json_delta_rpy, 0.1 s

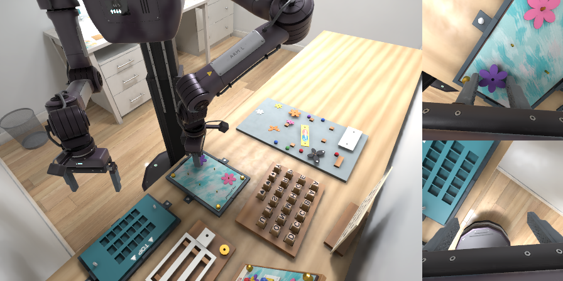R 519 -104 110, 17 -6 -98, -1 -100 6, 110. L 370 170 39, 0 0 -100, 99 -14 0, 43. Base. Camera 876 243 646, -69 -4 -72, 0 100 -5

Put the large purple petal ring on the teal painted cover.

{"left": {"position": {"x": 1.3, "y": -0.4, "z": -1.0}, "rotation": {"roll": 0.1, "pitch": -0.2, "yaw": 0.0}, "grip": 0.35}}
